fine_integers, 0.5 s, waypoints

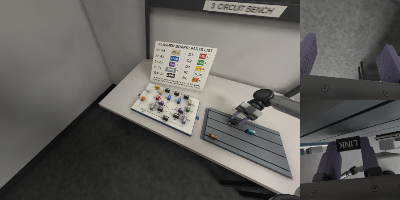R 258 -585 36, -11 75 -65, -99 -14 0, 32. L 526 452 263, 0 0 -100, 64 -77 0, 94. Base. Head -25 52. Camera 228 -32 553, 56 -26 -79, -42 -91 0
25768,-58495,3552,-18453,16008,8528,3176,52588,45218,26347,-29534,-10702,-63,9400,0,0,0,-4354,9055

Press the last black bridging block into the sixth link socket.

30467,-51057,8280,-20907,16702,6762,94,52582,45213,26369,-29535,-10701,-61,9400,7,1,-3,-4349,9057
